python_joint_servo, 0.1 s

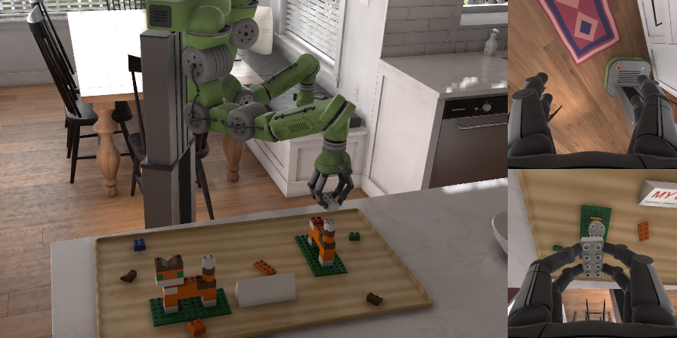R joints 28 -4 90 31 111 158 -128, 481 -408 200, 1 -1 -100, -85 -53 0, 24, tips 18 -20 146, 18 20 146, -18 20 146, -18 -20 146. L joints 40 -38 69 83 64 -152 113, 316 397 72, 0 0 -100, 0 -100 0, 126, tips 18 74 147, 18 -74 147, -18 -74 147, -18 74 147. Torso joints 817. Base. Camera 530 -1779 982, -17 87 -46, 98 20 3
right.servo_j([0.480, -0.064, 1.567, 0.542, 1.939, 2.750, -2.237])
right.gripper.move(0.024)
right.move_thumb(0.018, -0.020, 0.146)
right.move_index(0.018, 0.020, 0.146)
right.move_middle(-0.018, 0.020, 0.146)
right.move_ring(-0.018, -0.020, 0.146)
left.servo_j([0.703, -0.662, 1.212, 1.448, 1.112, -2.658, 1.980])
left.gripper.move(0.126)
left.move_thumb(0.018, 0.074, 0.147)
left.move_index(0.018, -0.074, 0.147)
left.move_middle(-0.018, -0.074, 0.147)
left.move_ring(-0.018, 0.074, 0.147)
torso.move(0.817)
base.move(0.000, 0.000, 0.000)

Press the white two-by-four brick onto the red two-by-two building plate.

right.servo_j([0.426, -0.255, 1.597, 0.692, 1.926, 2.769, -2.111])
right.gripper.move(0.010)
right.move_thumb(0.018, 0.012, 0.127)
right.move_index(0.018, -0.026, 0.116)
right.move_middle(-0.018, -0.025, 0.117)
right.move_ring(-0.018, 0.025, 0.117)
